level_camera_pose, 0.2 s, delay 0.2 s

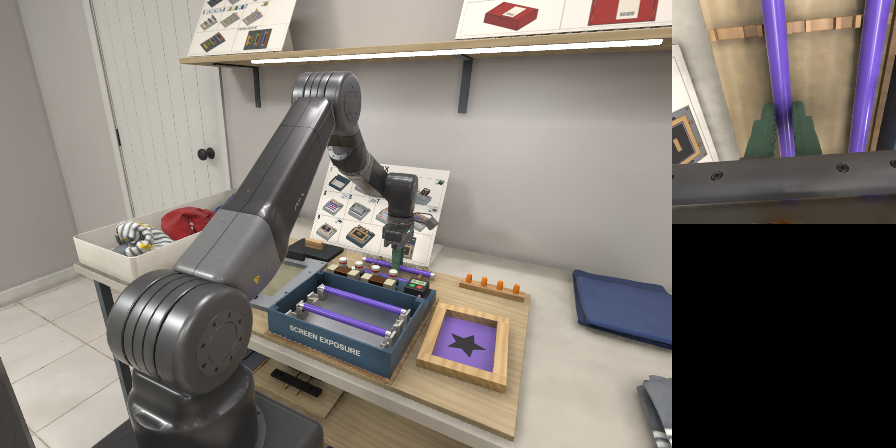R 174 455 905, 0 100 0, -49 0 -87, 15. Base. Camera 1286, 0 34 94, 100 0 0
R543614476500600500451500413015 B500500500

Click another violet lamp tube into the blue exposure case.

R543610476500600500451500413009
